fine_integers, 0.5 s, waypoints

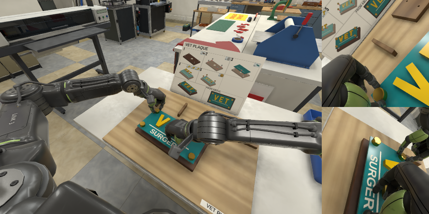R 359 96 71, 1 0 -100, 49 87 1, 19, tips 15 23 124, 15 70 126, 6 44 74, -10 40 66, -21 39 60. L 497 229 74, 0 1 -100, -87 49 0, 11, tips 14 -28 124, 16 -63 126, 7 -45 69, -10 -42 62, -21 -41 56. Base. Camera 94 33 528, 65 29 -70, 40 -92 0
35941,9621,7146,7886,30288,84,1936,1476,2250,12430,1473,7021,12552,640,4352,7447,-961,4009,6645,-2120,3892,5965,49721,22925,7353,-15847,27085,83,1079,1367,-2825,12448,1597,-6319,12558,652,-4489,6878,-1008,-4183,6229,-2138,-4118,5626,0,0,0

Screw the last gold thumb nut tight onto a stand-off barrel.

35919,9468,5694,7962,30269,68,2011,1608,2322,12455,1504,7368,12606,633,4356,7461,-962,4009,6655,-2079,3895,5880,49759,23016,7257,-15811,27122,83,0,749,-4362,12228,2355,-5025,12262,641,-4499,6814,-1013,-4182,6245,-2169,-4124,5529,0,5,-1
